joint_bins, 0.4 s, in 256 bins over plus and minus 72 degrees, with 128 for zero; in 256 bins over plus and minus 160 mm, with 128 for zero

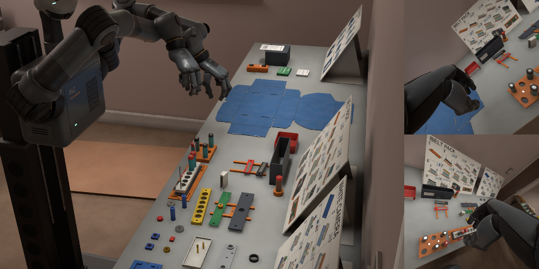R joints 139 17 -93 94 113 -94 138, 433 160 1107, 0 1 -100, 73 -68 0, 27, tips 16 25 123, 25 69 124, 6 68 124, -13 40 66. L joints 89 121 -91 123 -88 46 -159, 467 333 1013, 1 0 -100, -100 5 -1, 24, tips 17 -27 124, 25 -67 125, 6 -67 124, -13 -40 67. Torso joints 613. Base. Camera 983 -1344 1789, -29 83 -47, 95 31 -3

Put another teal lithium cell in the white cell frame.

119 128 135 129 120 121 130 72 128 128 128 128 128 128 128 128 128 128 128 128 128 128 128 128 128 128 128 64 128 128 128 128 128 128 128 128 128 128 128 128 128 128 128 128
